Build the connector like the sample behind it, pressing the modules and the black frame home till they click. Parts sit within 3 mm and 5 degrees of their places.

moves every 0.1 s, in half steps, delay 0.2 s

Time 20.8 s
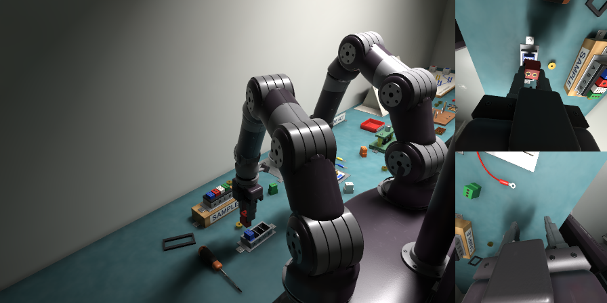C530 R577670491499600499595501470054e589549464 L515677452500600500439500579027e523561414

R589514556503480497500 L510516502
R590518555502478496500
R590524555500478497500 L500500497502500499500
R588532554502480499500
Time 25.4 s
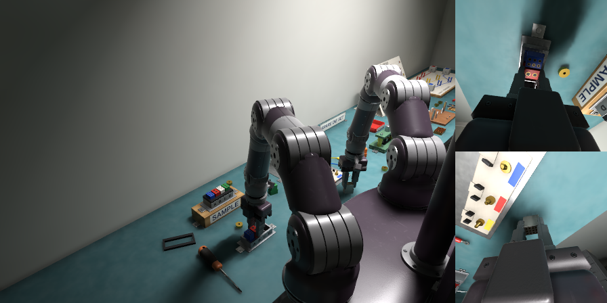C530 R617696517500600500600500500027e615576485 L519695454500600500434500575027e525575421

L499496496500500500527
R499494496 L500498497
R496474495502504499500
R491452492500506500500 L500494497
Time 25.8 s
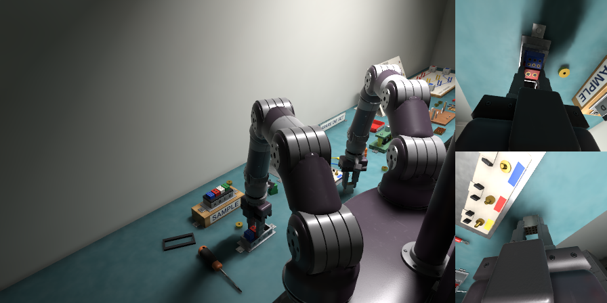C530 R617696517500600500600500500027e615576485 L519695453500600500434500575053e525575421

R477434482500510500500 L497474497
R463424474500516500500 L493452495500502500500
R448424463500518500500 L470438486500510500500
R434430456498520501500 L444434477500516500500
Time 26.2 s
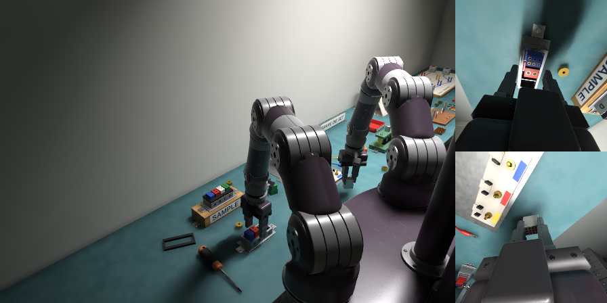C530 R613685515500600501600500493027e611564479 L519691453500600500434500575054e525571419

R425440451497520500500 L420444468500518500500
R419450448497518500500 L406458466500518500500
R418460446498518501500 L401470463498518501500
R417468444498520501500 L399478464498520501500
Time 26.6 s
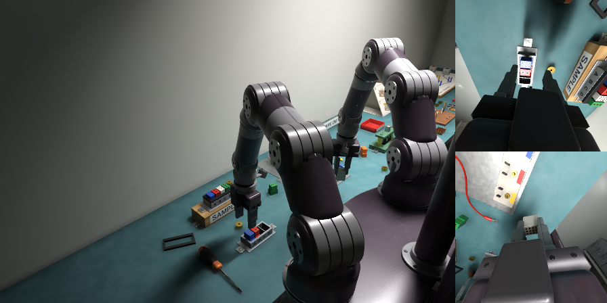C530 R596669504501600501597499477027e601551469 L502677448500600500445500583054e515561411

R416474443498520501500 L400484461498520501500
R413480443500520500500 L398488460498518501500
R411484441500520500500 L396490460501518502500
R410490440500518503500 L397494461501520502500
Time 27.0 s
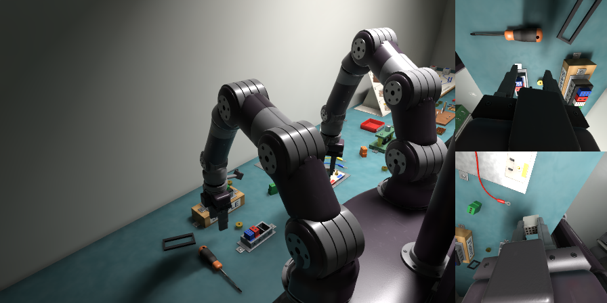C530 R578664492501600501593499463027e590545460 L481674440500600500457500590054e503560405

R410496442500518503500 L408498465500518503500
R411500441498520501500 L420500470498514501500
R413504443498520501500 L442500478498510501500
R414510444500520503500 L464502486500508503500
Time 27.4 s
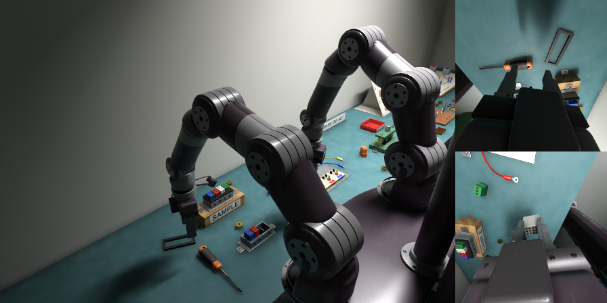C530 R560663481501600501587499451027e579544452 L462673434500600500468500595054e492563399

R414518444500518503500 L484502493
R414524444498518501500
R417532444498520501500 L502498499
R419540448500520503500
